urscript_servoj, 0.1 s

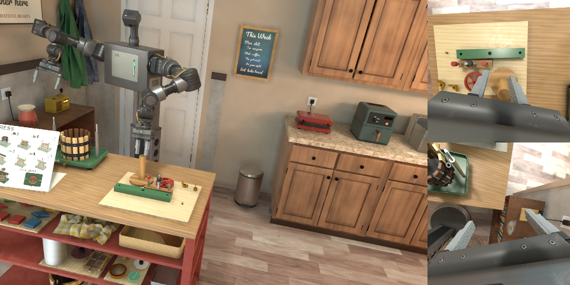R joints 119 53 -107 139 -84 -4 -46, 446 -339 387, 33 -7 -94, 61 -75 27, 110. L joints 97 59 -120 104 -58 -20 -46, 529 468 210, 31 14 -94, 7 -99 -13, 42. Torso joints 929. Base. Camera 1695 1368 908, -85 -37 -38, -44 89 13
servoj([2.0709, 0.9248, -1.8628, 2.4235, -1.4624, -0.0663, -0.8099]) # right
rq_move(0) # right
servoj([1.6857, 1.0370, -2.0865, 1.8113, -1.0165, -0.3563, -0.7959]) # left
rq_move(157) # left
set_torso([0.929])
set_base([0.000, 0.000, 0.0000])

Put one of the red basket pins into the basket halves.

servoj([2.0704, 0.9244, -1.8631, 2.4215, -1.4625, -0.0661, -0.8116]) # right
servoj([1.6625, 1.1150, -2.0769, 1.6527, -0.9989, -0.2642, -0.8648]) # left
set_base([0.000, 0.000, -0.0001])
